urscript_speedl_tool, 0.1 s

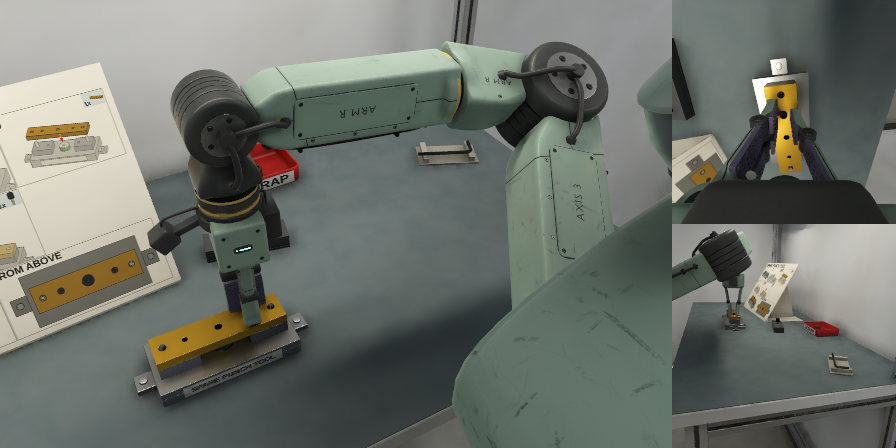R -114 517 481, 1 100 0, 35 0 -94, 16. Base. Camera 587, -2 64 77, 100 2 0

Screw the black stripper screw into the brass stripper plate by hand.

speedl(in_tool([0.002, 0.008, 0.000, 0.00, 0.00, -0.22]), a=5)
rq_move(221)
set_base([0.000, 0.000, 0.00])
